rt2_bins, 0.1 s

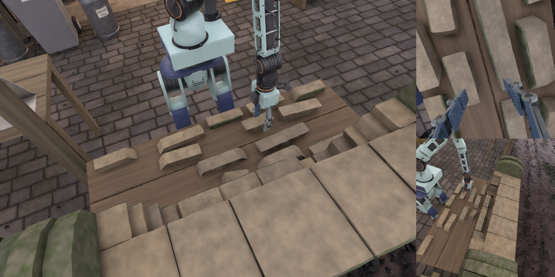R 375 158 131, 1 1 -100, 100 1 1, 72. Base. Camera 918 -203 919, -57 13 -81, 36 93 -10

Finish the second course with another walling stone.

0 114 133 119 128 128 128 123 128 128 128
